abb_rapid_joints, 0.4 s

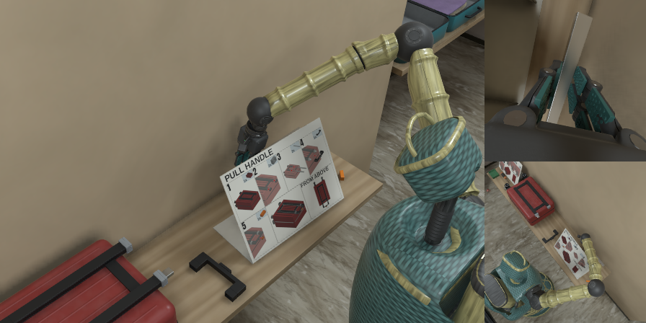R joints 133 27 48 109 -65 -54 -25, 723 -50 133, 19 9 -98, 98 -3 19, 22. Torso joints 437. Camera -233 929 1412, 51 -52 -68, -70 -71 1
MoveAbsJ [133.4,27.1,48.1,109.4,-65.0,-54.1,-24.9], vmax, fine, tool0;
g_MoveTo 21.7;
Set_torso [437.0];

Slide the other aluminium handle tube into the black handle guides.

MoveAbsJ [137.1,20.7,53.5,105.4,-59.0,-58.3,-20.4], vmax, fine, tool0;
g_MoveTo 0.0;
